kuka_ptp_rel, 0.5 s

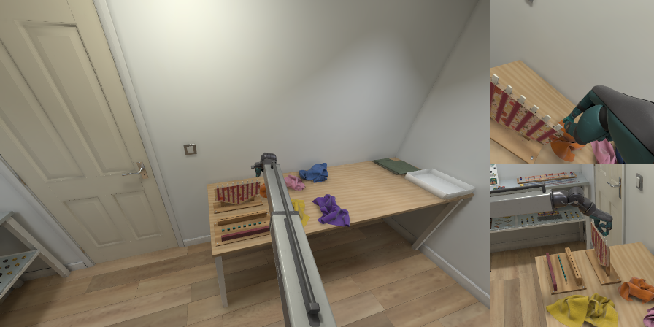R joints 12 95 268 10 -55 -16, 902 -145 1057, 6 0 -100, 100 1 6, 0, tips 16 45 121, 16 61 122, 7 34 72, -8 28 64, -17 31 56. Torso joints 690. Base. Camera 43 150 1694, 83 -20 -51, -23 -97 0

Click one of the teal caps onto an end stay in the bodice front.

PTP_REL {A1 -0.09, A2 -0.67, A3 4.0, A4 0.01, A5 0.67, A6 -0.03}
SET_middle({middle_x -0.3, middle_y -1.0, middle_z -1.1})
